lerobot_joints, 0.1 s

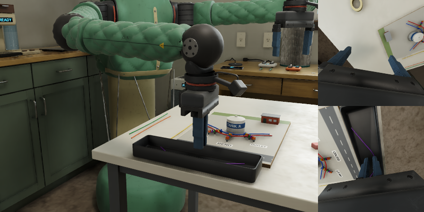R joints 83 21 -84 49 84 -88 -13, 1053 -196 796, -2 2 -100, 66 -75 -2, 11. L joints 93 43 -84 92 92 -97 49, 856 233 960, 0 0 -100, 0 -100 0, 110. Torso joints 541. Camera 1621 -517 1048, -90 35 -25, 37 93 -1
{"right_j1.pos": 83.4, "right_j2.pos": 20.8, "right_j3.pos": -84.1, "right_j4.pos": 48.8, "right_j5.pos": 84.0, "right_j6.pos": -88.2, "right_j7.pos": -13.5, "right_grip.pos": 10, "left_j1.pos": 92.5, "left_j2.pos": 42.8, "left_j3.pos": -84.1, "left_j4.pos": 91.9, "left_j5.pos": 91.6, "left_j6.pos": -97.2, "left_j7.pos": 49.3, "left_grip.pos": 100, "t1.pos": 540.7}

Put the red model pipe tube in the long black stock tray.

{"right_j1.pos": 84.4, "right_j2.pos": 19.6, "right_j3.pos": -83.6, "right_j4.pos": 48.5, "right_j5.pos": 88.4, "right_j6.pos": -91.4, "right_j7.pos": -18.5, "right_grip.pos": 10, "left_j1.pos": 92.5, "left_j2.pos": 42.7, "left_j3.pos": -84.2, "left_j4.pos": 91.8, "left_j5.pos": 91.5, "left_j6.pos": -97.1, "left_j7.pos": 49.3, "left_grip.pos": 100, "t1.pos": 541.3}
